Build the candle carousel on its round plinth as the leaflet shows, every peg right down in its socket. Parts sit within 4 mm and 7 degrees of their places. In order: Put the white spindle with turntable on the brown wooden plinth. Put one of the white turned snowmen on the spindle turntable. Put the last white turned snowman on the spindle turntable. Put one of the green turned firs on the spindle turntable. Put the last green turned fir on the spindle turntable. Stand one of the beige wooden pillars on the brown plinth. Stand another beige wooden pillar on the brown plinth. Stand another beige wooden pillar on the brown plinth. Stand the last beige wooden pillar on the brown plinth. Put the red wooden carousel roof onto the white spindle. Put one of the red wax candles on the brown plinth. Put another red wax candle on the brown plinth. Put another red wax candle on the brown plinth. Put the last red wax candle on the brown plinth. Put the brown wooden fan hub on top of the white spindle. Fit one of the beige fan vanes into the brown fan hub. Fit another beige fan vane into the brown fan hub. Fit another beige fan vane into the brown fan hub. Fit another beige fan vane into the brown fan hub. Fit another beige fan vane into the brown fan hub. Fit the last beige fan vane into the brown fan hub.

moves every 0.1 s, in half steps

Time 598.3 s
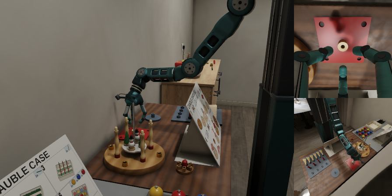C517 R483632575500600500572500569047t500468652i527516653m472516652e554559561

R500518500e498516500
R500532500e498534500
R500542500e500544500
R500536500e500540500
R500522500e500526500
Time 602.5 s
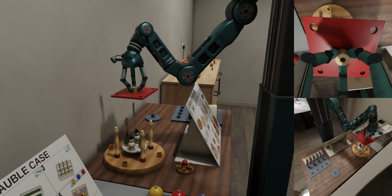C517 R486574524504600501580496561023t500480652i516510652m482510652e543563538

R496500422496482510500
R497516442498486506500
R498522466498492502500
R497520486498496500500
R500514498
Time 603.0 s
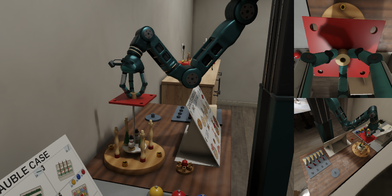C517 R485578513501600500574499567023t500480652i516510652m482510652e546564532

R500508500
hold
hold
hold
R500504502502494502500
R498508502502490502500
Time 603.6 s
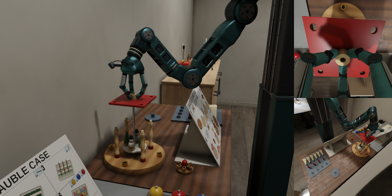C517 R485579513500600500573500568023t500480652i516510652m482510652e547565532

R498514502502492502500
R498520502
R500532500i475484483m525485484
R502542500i475484483m525485484
R502554500i475484484m525485484
